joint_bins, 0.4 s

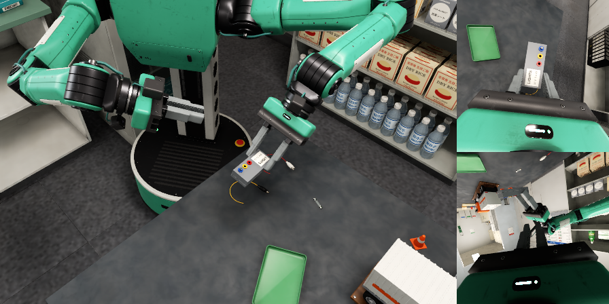R joints 85 0 -57 68 -63 64 -43, 598 237 272, -25 90 -36, -96 -26 1, 12. L joints -33 107 41 110 -66 49 3, 594 371 166, 52 -44 -73, -46 -87 19, 39. Torso joints 449. Camera 1131 416 779, -65 -14 -74, -21 98 0

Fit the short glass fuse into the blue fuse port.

128 128 128 128 128 128 128 29 99 167 118 87 116 110 150 69 128
